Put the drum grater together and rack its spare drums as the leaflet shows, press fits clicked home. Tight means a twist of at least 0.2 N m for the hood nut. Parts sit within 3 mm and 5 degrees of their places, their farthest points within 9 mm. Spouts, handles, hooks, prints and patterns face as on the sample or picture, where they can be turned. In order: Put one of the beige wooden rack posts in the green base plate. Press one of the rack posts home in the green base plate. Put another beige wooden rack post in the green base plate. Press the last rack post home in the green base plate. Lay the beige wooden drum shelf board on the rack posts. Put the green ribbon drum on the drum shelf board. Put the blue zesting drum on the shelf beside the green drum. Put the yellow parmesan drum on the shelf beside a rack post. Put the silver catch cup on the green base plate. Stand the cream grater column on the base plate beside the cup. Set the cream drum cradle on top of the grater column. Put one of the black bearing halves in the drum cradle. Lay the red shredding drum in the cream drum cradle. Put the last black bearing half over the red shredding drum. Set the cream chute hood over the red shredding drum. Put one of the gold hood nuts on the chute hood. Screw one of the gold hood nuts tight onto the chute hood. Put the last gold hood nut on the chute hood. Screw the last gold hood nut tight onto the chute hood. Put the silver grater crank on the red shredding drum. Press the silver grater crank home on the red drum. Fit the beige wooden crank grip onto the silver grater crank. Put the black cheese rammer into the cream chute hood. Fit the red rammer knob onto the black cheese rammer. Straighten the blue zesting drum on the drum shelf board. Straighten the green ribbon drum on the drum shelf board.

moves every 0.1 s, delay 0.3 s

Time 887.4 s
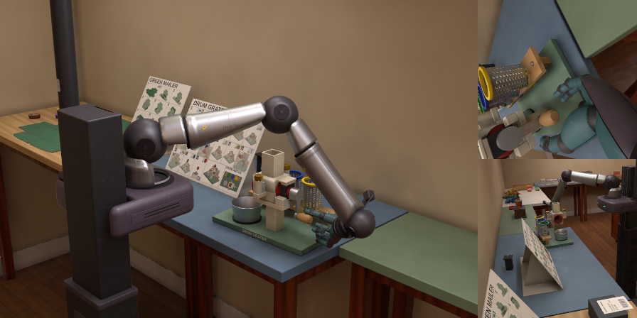C519 R555701680426500567540580545068t515505624i524588625m506588625r490540566l479539559e526617655

R493433524508484485500e484455517
R492431526508483485500e482457518
R492431526508483485500e480459518
R491431526508482485500e480459508
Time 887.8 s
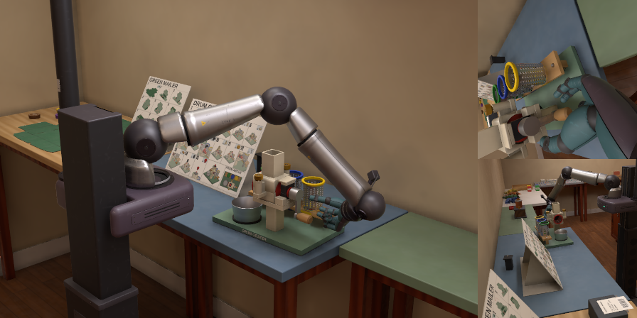C519 R556686683418506557543571555068t515505624i524588625m506588625r490540566l479539559e522605658

R491431526509482485500e480459501
R491433524509483486500
R492437523508485487500
R493448519506487489500
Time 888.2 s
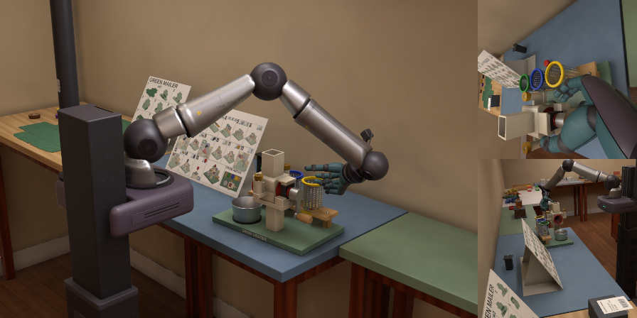C519 R554664691410516541542558570068t515505624i524588625m506588625r490540566l479539559e516590662

R494462514504491492500
R496476508503494495500
hold
hold
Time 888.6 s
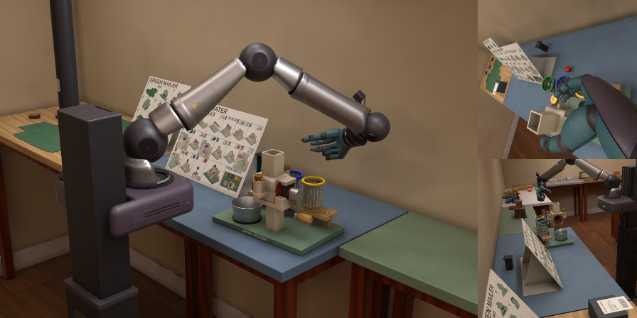C519 R551645698408527527537546581068t515505624i524588625m506588625r490540566l479539559e510581663

hold
hold
hold
hold
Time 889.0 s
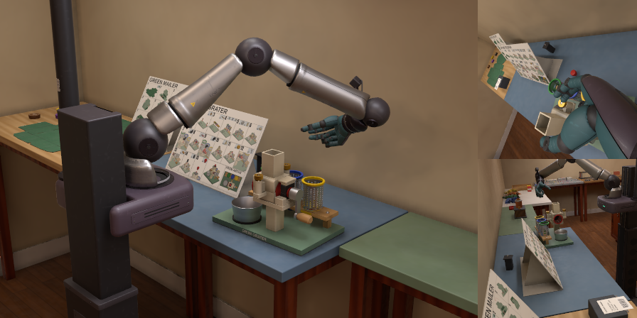C519 R551641699407529524535543583068t515505624i524588625m506588625r490540566l479539559e509580663

hold
R499500499
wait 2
B501502500
B505507500
B511516500
B517525500
B523534500
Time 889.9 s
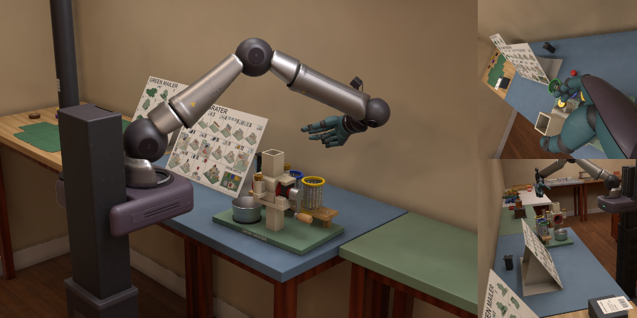C519 R551641699407529524535543583068t515505624i524588625m506588625r490540566l479539559e509580664

B528540500
B532546499
B534551499
R499499499 B537555500
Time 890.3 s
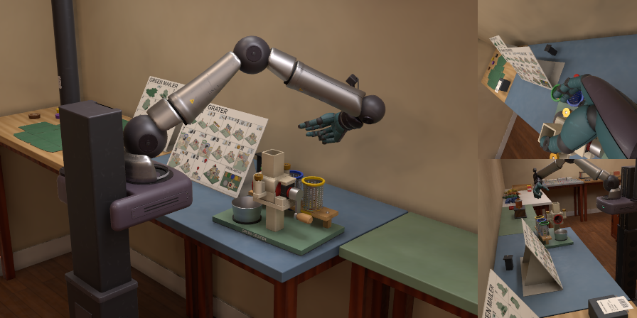C519 R549641713407529524535543583068t515505624i524588625m506588625r490540566l479539559e506580680

B539557500
B540559500
B539559500
B538557500
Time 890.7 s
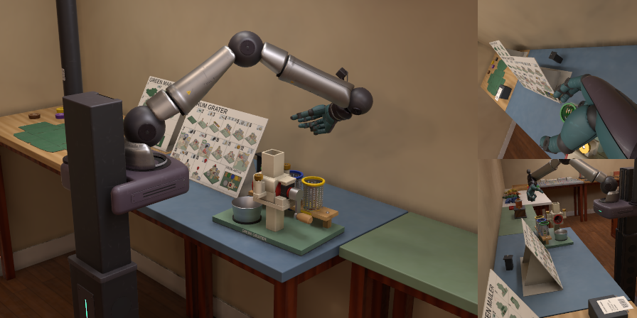C519 R545641739407529524535543583068t515505624i524588625m506588625r490540566l479539559e502580706

B537553500
B534549500
B530544500
B526538500
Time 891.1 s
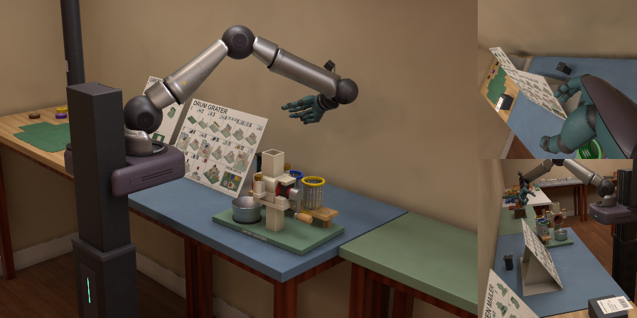C519 R540641768407529524535543583068t515505624i524588625m506588625r490540566l479539559e497580735

B521531500
B515523500
B510515500
hold
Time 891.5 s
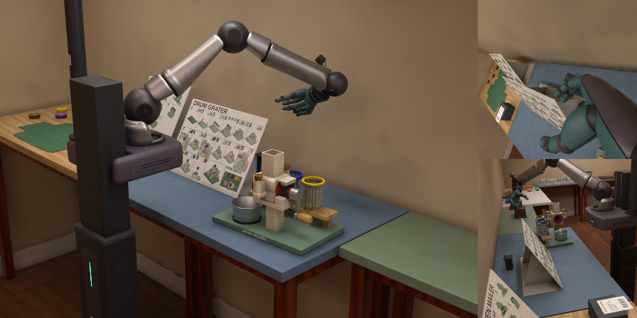C519 R536641790407529524535543583068t515505624i524588625m506588625r490540566l479539559e494580754

hold
hold
hold
hold
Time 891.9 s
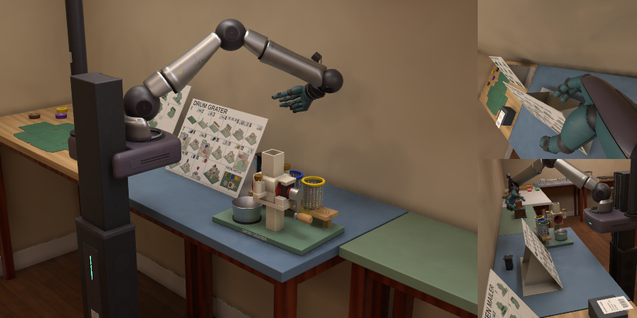C519 R535641796407529524535543583068t515505624i524588625m506588625r490540566l479539559e493580759

hold
hold
hold
R498499502501498498500
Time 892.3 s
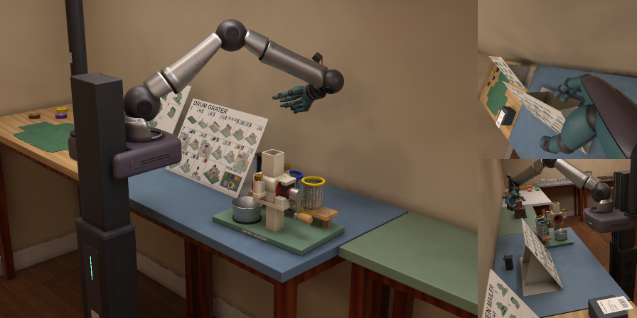C519 R536641795407529524535543583068t515505624i524588625m506588625r490540566l479539559e494580759

R497499505502496497500
R495499511504492493500
R493499517505489490500
R491499522507486487500
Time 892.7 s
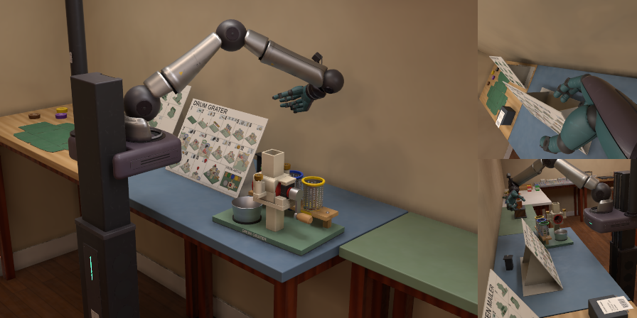C519 R535641796408530523535542584068t515505624i524588625m506588625r490540566l479539559e494580759

R490498524508484486500
R489498525508483485500
R490498525508483484500
R489498525508483484500
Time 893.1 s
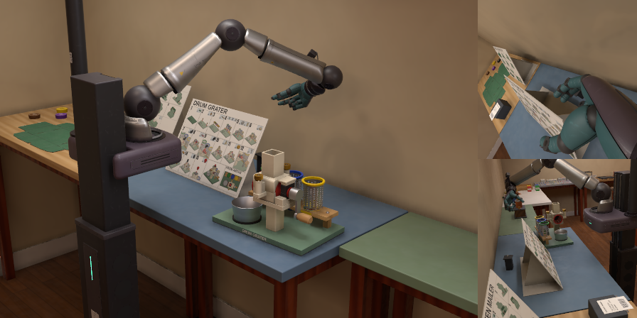C519 R533641802409541512527532591068t515505624i524588625m506588625r490540566l479539559e493580762

R489499525509483484500
R489498525509482485500
R488499525509482485500
R488498525508482485500
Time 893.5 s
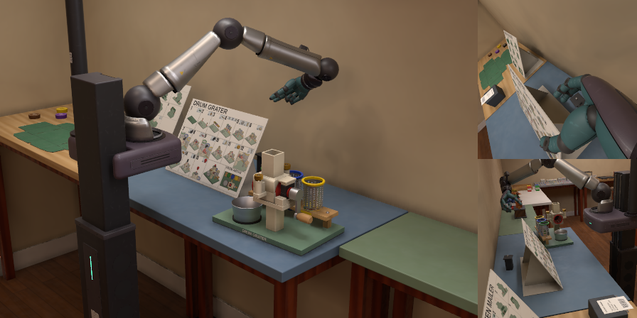C519 R531641810417556500513520597068t515505624i524588625m506588625r490540566l479539559e490580766

R488499525508483484500
R488498525509483484500
R488499524509483484500e488496516
R488498524509483484500
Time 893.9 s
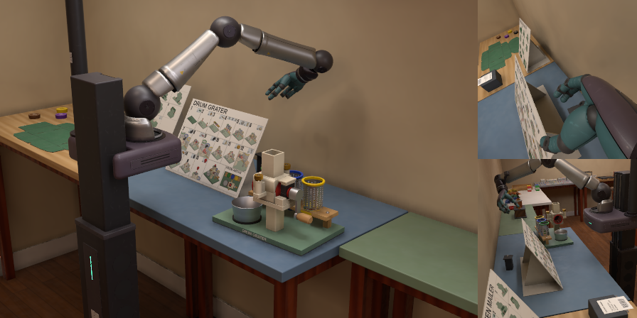C519 R528642818429570490495510599068t515505624i524588625m506588625r490540566l479539559e488579771

R488499523508483484500
R488499523508482485500
R488499523508482485500
R488499524509482485500
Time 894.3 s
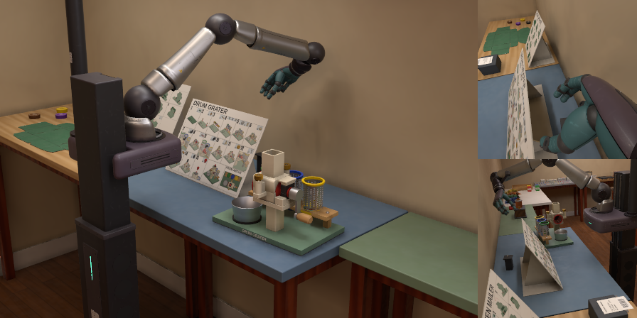C519 R525642826445582485477503597068t515505624i524588625m506588625r490540566l479539559e484577775

R488499523509483484500
R488499521508484485500
R490499518507486487500
R492499514505489490500
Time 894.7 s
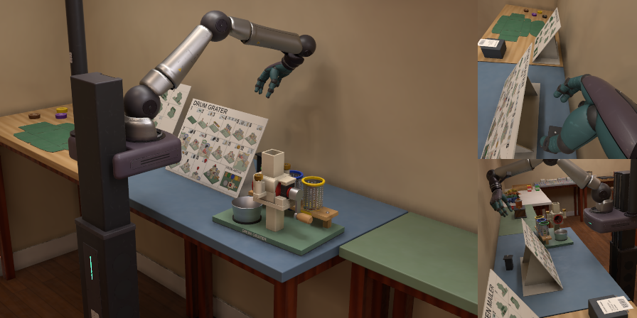C519 R522642834464592484458500591068t515505624i524588625m506588625r490540566l479539559e480575779

R495500509504492493500
R497500504
hold
hold
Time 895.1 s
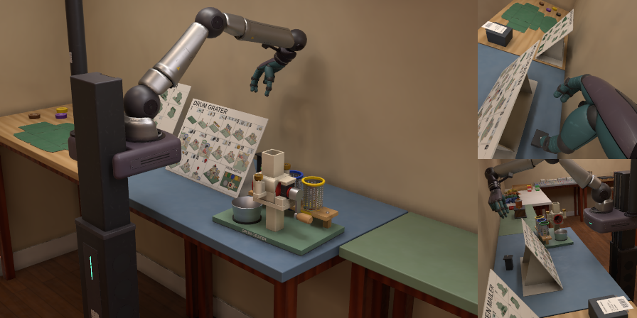C519 R520643840478597486446500584068t515505624i524588625m506588625r490540566l479539559e476573781

R499499499
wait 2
R500505499t500501500i500499500m500499500
R501511500
R502524501
R503534502501500499500
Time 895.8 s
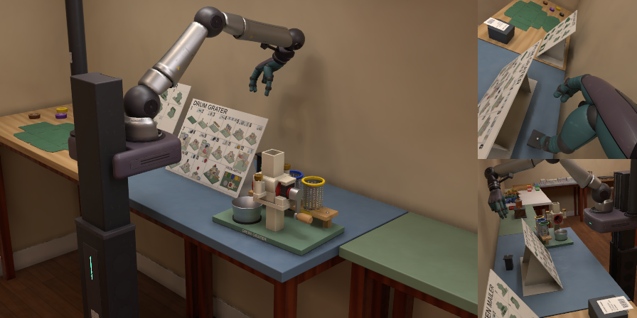C519 R519643840480597486444500583068t515505624i524588625m506588625r490540566l479539559e476573781

R504544502
R504549502501500498500e510519511
R504553503e511523512
R504554503501500498500e512525512
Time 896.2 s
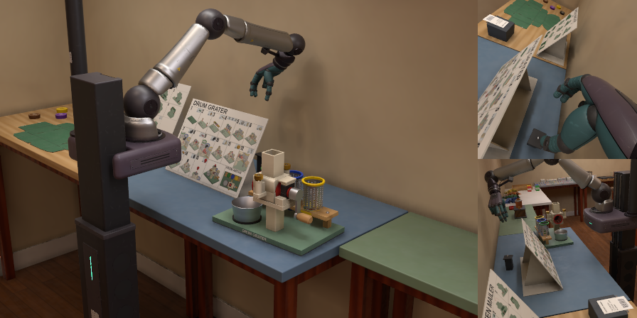C519 R520651841480597487444500583067t515506624i524587625m506587626r490540566l479539559e478576782

R505553504e513527511
R505552503502500498500e513527510
R504549503
R503546502
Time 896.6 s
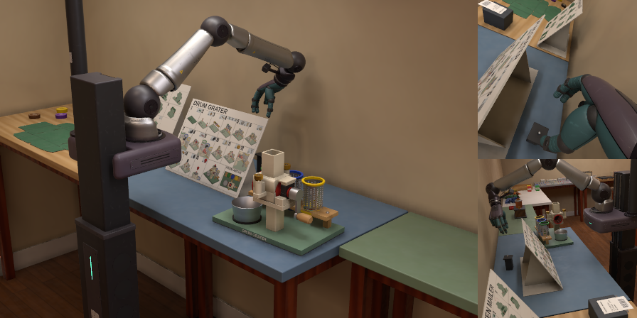C519 R522668842482597487444500583067t515506624i524587625m506587626r490540566l479539559e482584786

R502541501
R501536500
R500530499
R499525499
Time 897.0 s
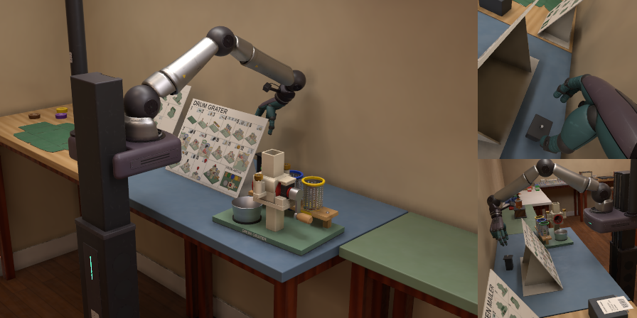C519 R524684844483598488444500583067t515506624i524587625m506587626r490540566l479539559e486592789

R499519499
R499514499
hold
R500503499
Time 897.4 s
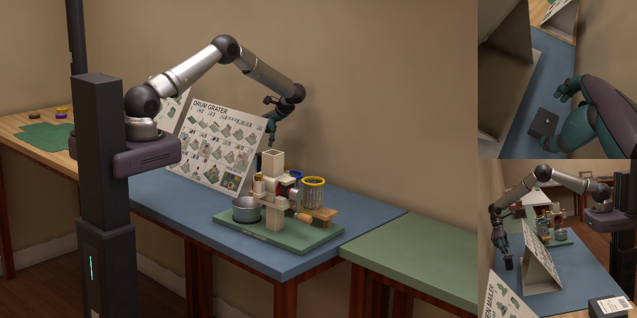C519 R524694844483598489444500583067t515506624i524587625m506587626r490540566l479539559e488598789

hold
hold
hold
hold
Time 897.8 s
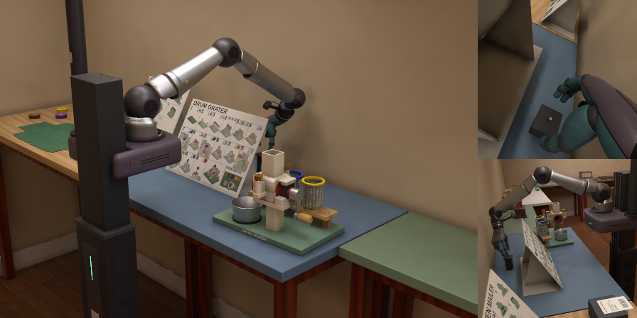C519 R524697844483598489444500583067t515506624i524587625m506587626r490540566l479539559e489599790

R499501498500501500500
R500504498
R500506498
R500507498
R500507499
R499506499
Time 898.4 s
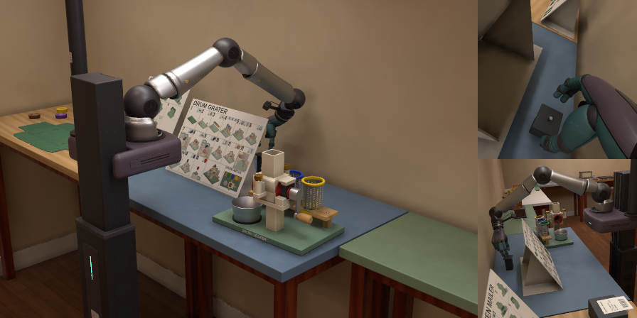C519 R524698844483598489445500584067t515506624i524587625m506587626r490540566l479539559e489600790

R499506499
R499507499
R500507499
R500507499
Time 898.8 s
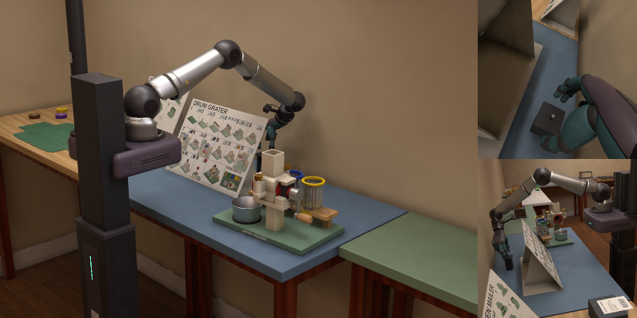C519 R524701844483598489445500584067t515506624i524587625m506587626r490540566l479539559e489601790

R500507499
R499507499
R499506499
R499504499
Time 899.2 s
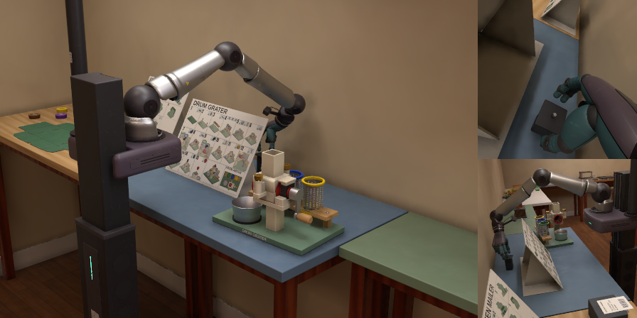C519 R524703844483598489445500584067t515506624i524587625m506587626r490540566l479539559e490603790

hold
hold
hold
Rt500506500i500495500m500495500
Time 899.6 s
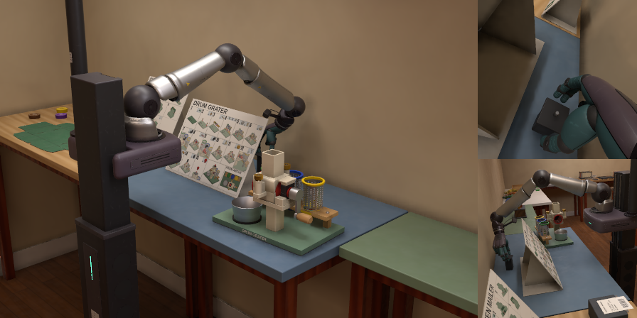C519 R524705844483598489445500584067t515506624i524587625m506587626r490540566l479539559e490604790

hold
Ri500495500m500495500
Rt500505500i500495500m501495500
Rt500504500i500495500m501495500
Rt500504500i500495500m500495500
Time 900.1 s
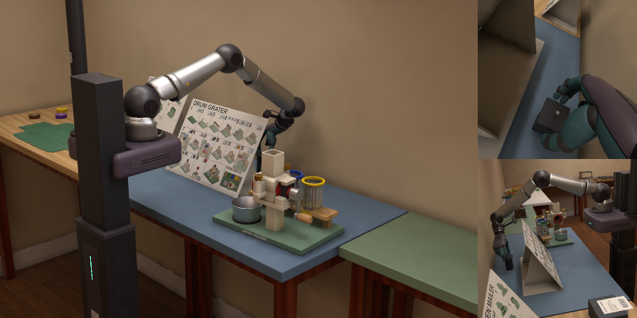C519 R524705844483598489445500584058t515510624i524583625m506583626r490540566l479539559e490604790

Rt500504500i500495500m500494500
Rt500499500i500495500m500494500
Rt500504500i500498500m500498499
Rt501514498i500496499m500496498r500501498l500500498
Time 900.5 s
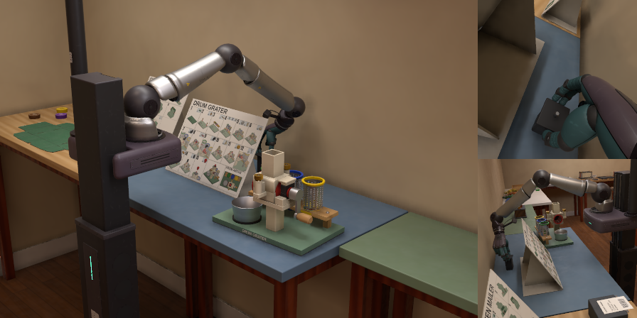C519 R524705844483598489445500584049t515514624i524578625m506578626r490540566l479539559e490604790

Rt502523496i499493498m499493497r500500497l501500497
Rt502523496i499491498m499491497
Rt501522496i499488498m499488497r500500497l501501497
Rm500488497r500500497
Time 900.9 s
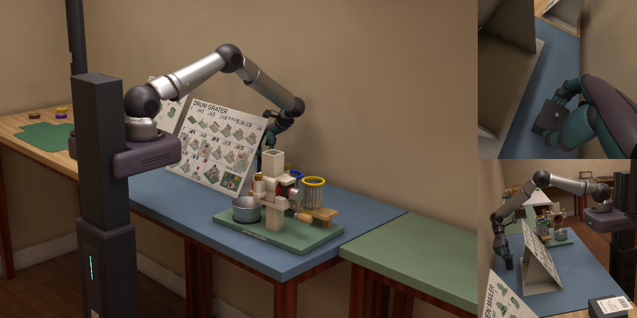C519 R524705844483598489445500584046t515515624i524576625m507576625r490540565l478539558e490604790

Rl500500498
Rr500500497l500500498
hold
R500495499r500501497l500501498
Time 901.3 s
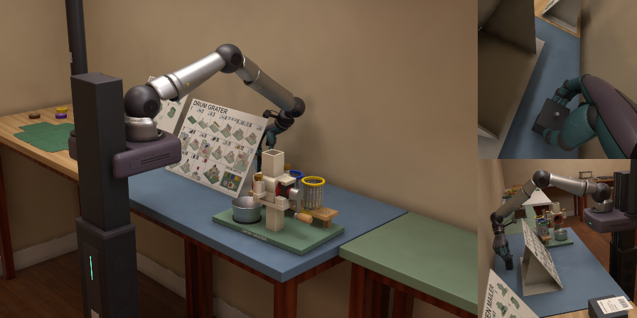C519 R524705844483598489445500584045t515516624i524576625m506576625r490540561l479540555e490604790

R500490498
R500481498501501499500e495488501
R500473495r500501499l500501499
R502463490500504500500
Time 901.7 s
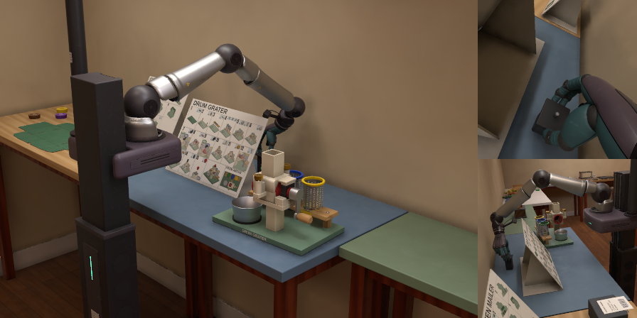C519 R524705844483598489445500584045t515516624i524576625m506576625r490541558l479540553e490603790

R506457482500506500500
R510451472500510500500r499501499
R512448465500512500500
R513445460500514500500
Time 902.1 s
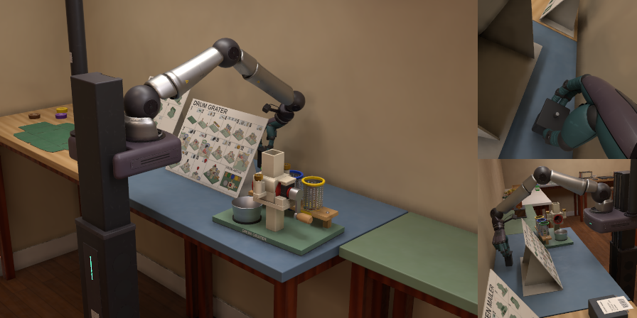C519 R524696842483598490447500585045t515516624i524576625m506576625r490542557l478541552e488595788

R514445458500515500500
R515445457500515500500e485462473
R515445456500516501500e483465475
R515445456500515501500
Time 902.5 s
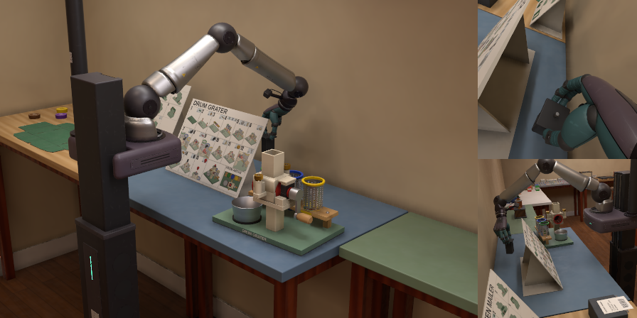C519 R528679831482598492459500591045t515516624i524576625m506576625r490542556l478542551e484580779

R514445457500515501500
R514445457500515500500
R514444457500515500500
R514445456500516500500
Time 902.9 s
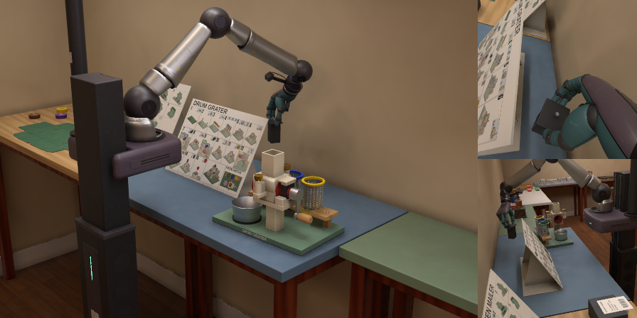C519 R533662818481598496476500597045t515516624i524576625m506576625r490542556l478542551e479569770

R514446457500516500500
R513449459500515500500
R510455459500514500500
R505466458500512500500
